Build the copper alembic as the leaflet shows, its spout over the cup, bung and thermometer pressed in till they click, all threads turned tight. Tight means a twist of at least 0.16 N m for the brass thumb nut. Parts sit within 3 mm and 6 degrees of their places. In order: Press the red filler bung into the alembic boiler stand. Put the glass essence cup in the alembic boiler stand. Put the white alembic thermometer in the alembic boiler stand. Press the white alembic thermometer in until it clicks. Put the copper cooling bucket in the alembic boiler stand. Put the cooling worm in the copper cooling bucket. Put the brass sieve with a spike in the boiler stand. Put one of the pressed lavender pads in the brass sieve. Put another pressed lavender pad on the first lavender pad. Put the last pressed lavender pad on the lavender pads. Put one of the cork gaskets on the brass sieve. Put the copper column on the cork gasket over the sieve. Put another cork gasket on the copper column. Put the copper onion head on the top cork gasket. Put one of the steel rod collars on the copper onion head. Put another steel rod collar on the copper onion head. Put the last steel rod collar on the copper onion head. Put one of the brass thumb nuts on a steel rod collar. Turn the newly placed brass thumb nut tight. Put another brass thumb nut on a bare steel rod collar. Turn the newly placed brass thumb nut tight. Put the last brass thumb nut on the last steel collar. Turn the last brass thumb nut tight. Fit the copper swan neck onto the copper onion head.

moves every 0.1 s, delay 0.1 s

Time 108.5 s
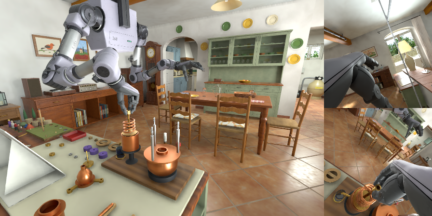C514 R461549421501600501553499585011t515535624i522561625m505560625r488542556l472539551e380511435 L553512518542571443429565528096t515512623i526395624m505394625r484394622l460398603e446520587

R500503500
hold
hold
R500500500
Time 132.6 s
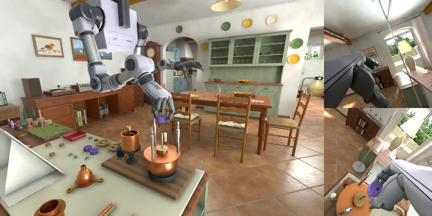C514 R500551399499600501585501447038t515519624i523572625m505572625r488542556l472540551e420521462 L553512518542571443429565528096t515512623i526395624m505394625r484394622l460398603e446520586

R498521501
R499511500
hold
Rt502512498r500501500l500501500
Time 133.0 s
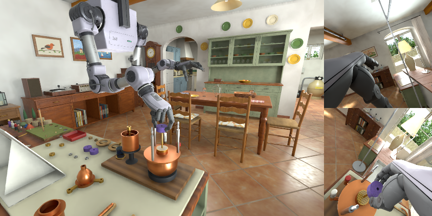C514 R499558399500600500585500447038t515519624i523572625m505572625r488542556l472540551e418521463 L553512518542571443429565528096t515512623i526395624m505394625r484394622l460398603e446520586

hold
hold
R500502500
R500504500
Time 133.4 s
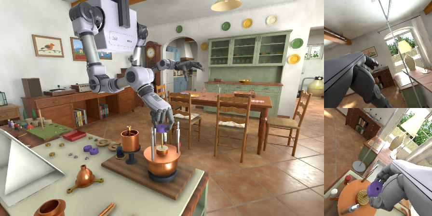C514 R499558399500600500585500447038t516519624i523572625m505572625r488543556l472540551e418521463 L553512518542571443429565528096t515512623i526395624m505394625r484394622l460398603e446520587

R500505500
R500505500
R500504500
R500503500
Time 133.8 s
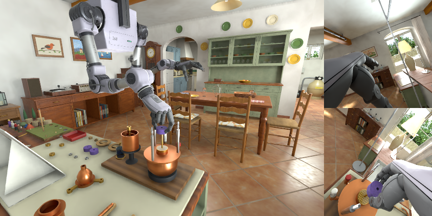C514 R499561399500600500585500447038t516519624i523572625m505572625r488543556l472540551e418521463 L553512518542571443429565528096t515512623i526395624m505394625r484394622l460398603e446520587

R500503500
R500503500
hold
hold
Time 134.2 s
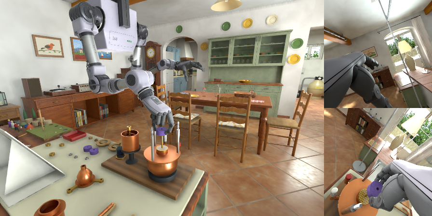C514 R499562399500600500585500447038t516519624i523572625m505572625r488543556l472540551e418521463 L553512518542571443429565528096t515512623i526395624m505394625r484394622l460398603e446520587

hold
R500509500
R500519500
R500524500
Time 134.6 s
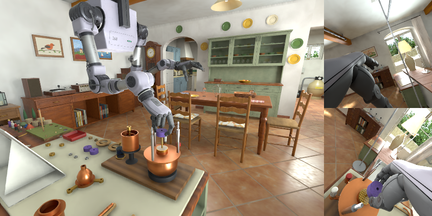C514 R499565399500600500585500447038t516519624i523572625m505572625r488543556l472540551e417521463 L553512518542571443429565528096t515512623i526395624m505394625r484394622l460398603e446520587

R500524500
R500522500
R500519500
R500513500
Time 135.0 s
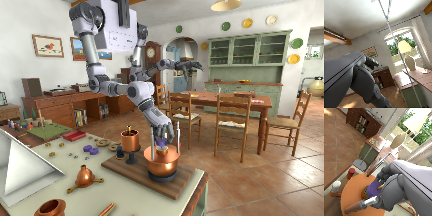C514 R499575399500600500585500447038t516519624i523572625m505572625r488543556l472540551e417521463 L553512518542571443429565528096t515512623i526395624m505394625r484394622l460398603e446520586

R500508500t500509499i500495499m500496499
R500504500t500503500i500498500m500498500
Rt500499500i500501500m500501500
hold
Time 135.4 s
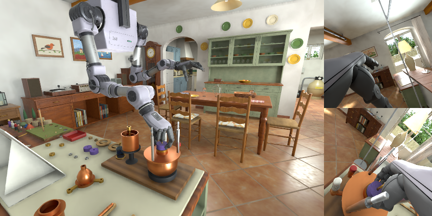C514 R499577399500600500585500447041t515517625i523573626m505573625r488543556l472540551e417521463 L553512518542571443429565528096t515512623i526395624m505394625r484394622l460398603e446520586

Ri500501500m500501500
Rt500499500i500501500m500501500
Rt500497500i500503500m500503500
Rt500493500i501508500m500507500r500499503l500499502
Rt500494500m500507500r500499505l500499504
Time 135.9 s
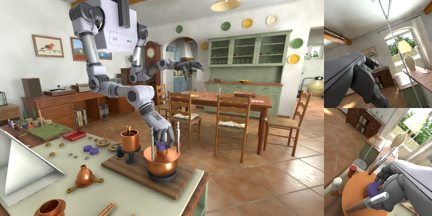C514 R499577399500600500585500447048t515514624i523577626m505577625r488543557l472540552e417521463 L553512518542571443429565528096t515512623i526395624m505394625r484394622l460398603e446520587

Rt500497500r500499505l500499504
Rr500499505l500499505
Rt500501500r500499504
Rr500499504l500499503
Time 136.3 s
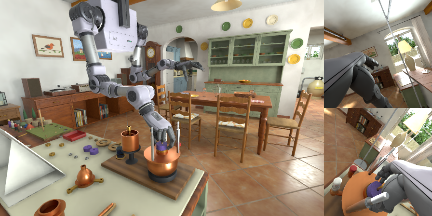C514 R499577399500600500585500447055t515511624i524582626m505582625r489541563l473539557e417521463 L553512518542571443429565528096t515512623i526395624m505394625r484394622l460398603e446520587

Rl500499502
hold
hold
R500490500
R500479500
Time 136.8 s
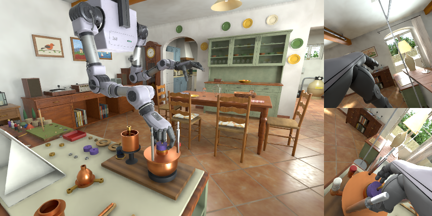C514 R499577399500600500585500447055t516512624i524582626m505582625r489540566l473538559e417521463 L553512518542571443429565528096t515512623i526395624m505394625r484394622l460398603e446520587

R500470500
R500467500
R500464500
R499465500
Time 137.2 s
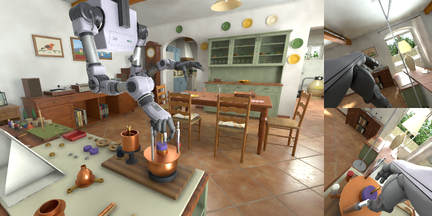C514 R499564399500600500585500447055t516512624i524582626m505582625r489540566l473538559e417521464 L553512518542571443429565528096t515512623i526395624m505394625r484394622l460398603e446520587

R494465500500499500500
R484468500500498500500
R466483502501496500500
R451499504501494500500
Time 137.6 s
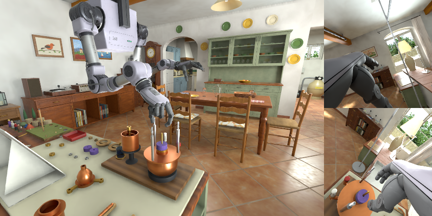C514 R496551399500600499586499448055t516512624i524582626m505582625r489540566l473538559e416522462 L553512518542571443429565528096t515512623i526395624m505394625r484394622l460398603e446520587

R443510508500492500500
R444513511500491500500m500501500
R445515514501489500500
R447515516501489500500
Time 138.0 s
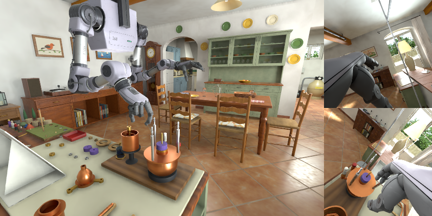C514 R472554403501600499591499460055t516512624i524582626m505582625r489540566l473538559e380519458 L553512518542571443429565528096t515512623i526395624m505394625r484394622l460398603e447520587

R447517518501488500500
R449518521500488500500t499499500i500501500
R450519522500488500500
R450520525501487500500t500499500
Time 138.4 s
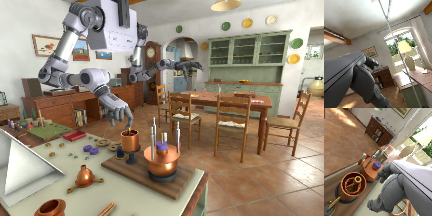C514 R450561411501600499597499476056t515512624i524582626m505582625r489540566l473538559e352505454 L553512518542571443429565528096t515512623i526395624m505394625r484394622l460398603e447520587

R452521527501487500500
R455521528500487500500t500499500i500501500m500501500
R456524532500487500500
R458525532500488500500
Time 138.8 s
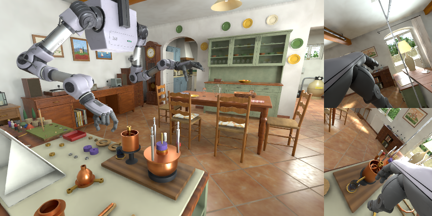C514 R431570423501600500600499495057t515511624i524583626m505583625r489540566l473538559e337490455 L553512518542571443429565528096t515512623i526395624m505394625r484394622l460398603e446520587

R460526533501489500500
R463527534501489501500
R464531536501489501500
R469533534500491500500
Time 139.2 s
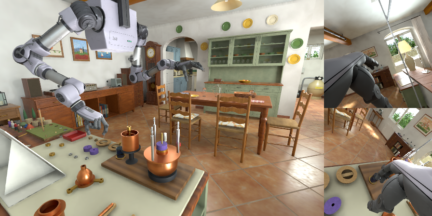C514 R414581437500600500599500511058t515510624i524583626m505583625r489540566l473538559e332486464 L553512518542571443429565528096t515512623i526395624m505394625r484394622l460398603e446520587

R474539531500492500500
R480541526500493500500
R491535514500495500500
R496528505
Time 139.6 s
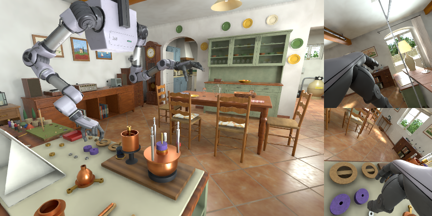C514 R404597450501600500598499521058t515510624i524583626m505583625r489540566l473538559e335491474 L553512518542571443429565528096t515512623i526395624m505394625r484394622l460398603e446520586

R500515500
R500505500
hold
hold
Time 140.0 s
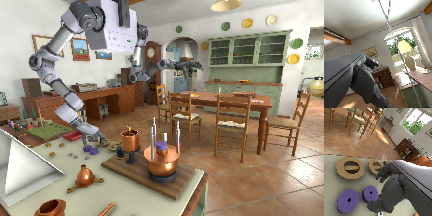C514 R404602450500600500597500523058t515510624i524583626m505583625r489540566l473538559e338494474 L553512518542571443429565528096t515512623i526395624m505394625r484394622l460398603e446520586

R500509500
R499518500501499500500
R500521500
R500517499
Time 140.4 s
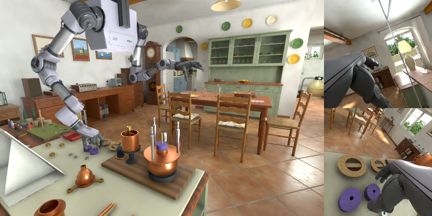C514 R404608450501600501597499523058t515510624i524583626m505583625r489540566l473538559e341498474 L553512518542571443429565528096t515512623i526395624m505394625r484394622l460398603e446520586

R500511500
hold
hold
Rt500502500i500499500m500498500
Rt500505500i500495500m500495500
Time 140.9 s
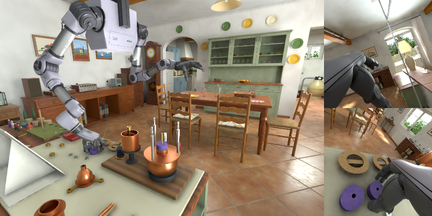C514 R404611450500600501597499523057t515511624i524583626m505583625r489540566l473538559e343499474 L553512518542571443429565528096t515512623i526395624m505394625r484394622l460398603e446520586

Rm500495500
Rt500505500i500495500m500495500
Rt500504500i500495500m500495500
Rt500504500i499494500m500495500
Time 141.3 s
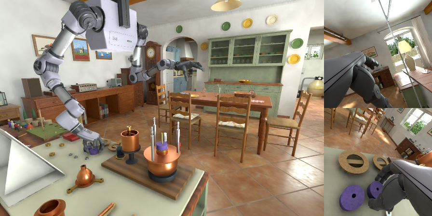C514 R404611450500600501597499523045t515517624i523577626m505576625r489540566l473538559e343499474 L553512518542571443429565528096t515512623i526395624m505394625r484394622l460398603e446520587

Rt500504500i499494500m500495500
Rt500504500i499494500m500495500
Rt500501500i500498500m500499500
Rt500506499i500498499m500498499r500500499l500500499
Rt501511498i500496499m500496498r500500497l500500497
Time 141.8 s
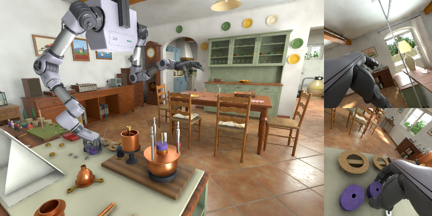C514 R404611450500600501597499523040t515517625i523572626m505573626r489540566l473538559e343499474 L553512518542571443429565528096t515512623i526395624m505394625r484394622l460398603e446520587

Rt501513498i500495499m500495498
Rt501511498i500494499r500500497
Rt501512498i499493499m500493499r500500497l500500498
Rl500500498
